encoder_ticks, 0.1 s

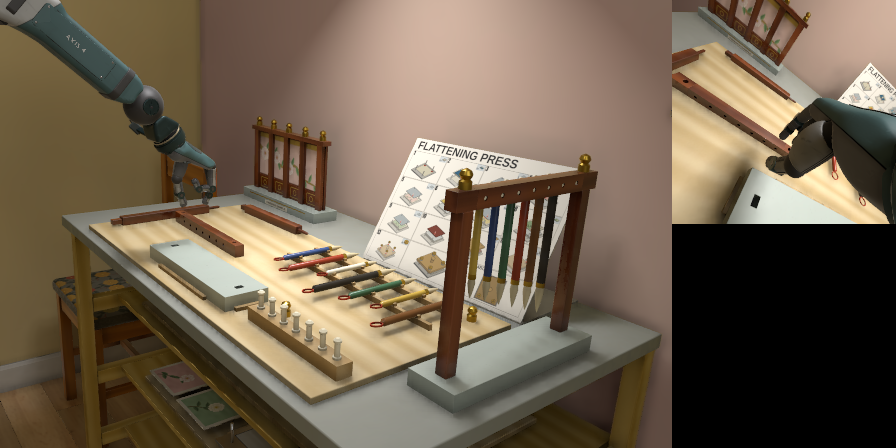R joints -64 46 84 13 8, 342 619 126, -8 4 -100, 54 84 -1, 20, tips 15 23 124, 16 71 125, 6 44 75. Torso joints 623. Base. Camera 1151 -453 462, -39 88 -28, 91 42 5
1321,2573,3007,2193,2143,20,15,23,124,16,71,125,6,44,75,623,0,0,2048

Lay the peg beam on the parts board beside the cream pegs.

1284,2667,2867,2233,2154,20,15,22,124,16,71,125,6,44,74,623,0,0,2048
